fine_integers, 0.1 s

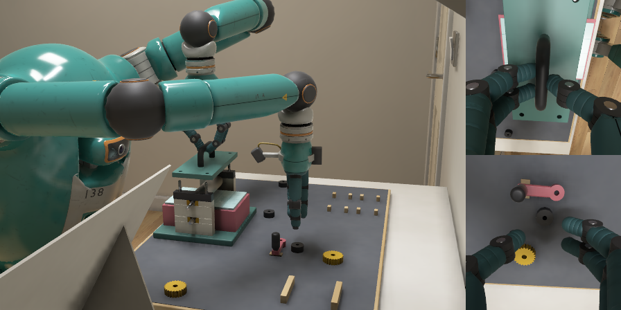R 574 12 886, 1 1 -100, -28 96 1, 36, tips 0 -27 145, 12 26 147, -12 26 147. L 357 62 991, 3 0 -100, -99 -14 -3, 6, tips 0 10 144, 12 -13 146, -12 -13 146. Base. Camera 898 -932 1285, -42 87 -27, 90 43 -2
57424,1190,88645,-4402,31027,116,3562,0,-2674,14550,1152,2614,14680,-1152,2582,14714,35720,6209,99115,-23609,20504,-363,634,0,1033,14431,1151,-1320,14562,-1152,-1302,14569,0,0,0

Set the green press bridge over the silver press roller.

57414,1196,88639,-4403,31027,115,3569,0,-2685,14547,1151,2555,14673,-1152,2595,14708,35422,6104,98415,-23609,20505,-363,0,0,-1980,12527,1151,1270,13171,-1152,1380,13174,19,-16,-3
